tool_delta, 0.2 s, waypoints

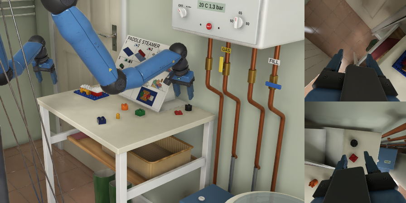R 152 587 1654, 19 93 33, 84 2 -54, 53. L -524 634 1967, 8 94 33, 97 1 -26, 72. Base. Camera 677, 1 35 94, 100 -2 0

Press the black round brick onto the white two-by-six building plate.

R521499525499502497500 L500500500 B500500500
